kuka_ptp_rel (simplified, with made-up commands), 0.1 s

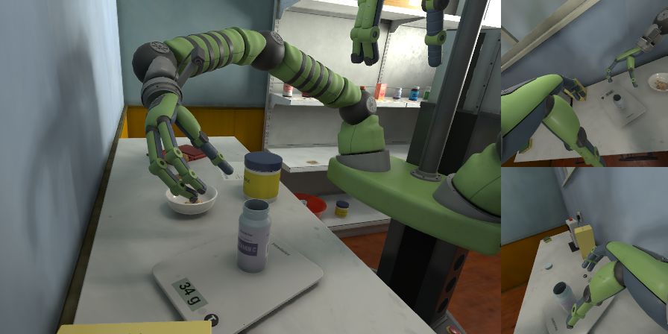R joints 2 61 29 54 14 54 -24, 750 70 148, -41 57 -71, 76 64 7, 96, tips 15 -16 144, 23 96 143, 6 96 144. L joints -14 3 4 99 -35 51 27, 582 221 331, 0 0 -100, -100 0 0, 118, tips 15 27 141, 23 -110 144, 6 -110 144. Torso joints 383. Camera 930 441 318, -52 -78 -35, -84 53 7

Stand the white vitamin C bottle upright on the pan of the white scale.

R: PTP_REL {A1 -0.27, A2 -0.02, A3 -0.12, A4 -1.23, A5 -0.10, A6 1.07, A7 0.48}
